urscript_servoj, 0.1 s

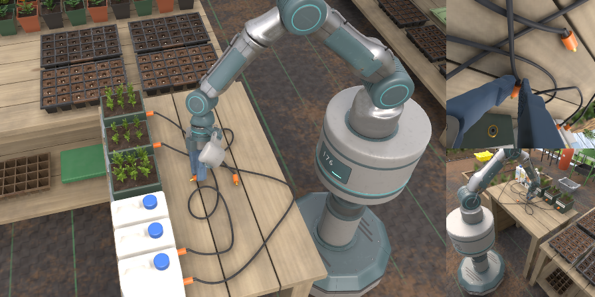R joints 23 42 102 40 37 -56, 600 -140 885, 24 32 -92, -4 95 32, 12. Torso joints 191. Base. Camera 967 598 1973, -34 -56 -76, -86 52 0
servoj([0.4032, 0.7275, 1.7835, 0.6928, 0.6451, -0.9701])
rq_move(221)
set_torso([0.191])
set_base([0.000, 0.000, 0.0000])

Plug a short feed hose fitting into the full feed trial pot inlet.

servoj([0.3860, 0.7041, 1.7717, 0.6536, 0.6308, -0.8571])
rq_move(254)
set_base([0.000, 0.000, -0.0001])
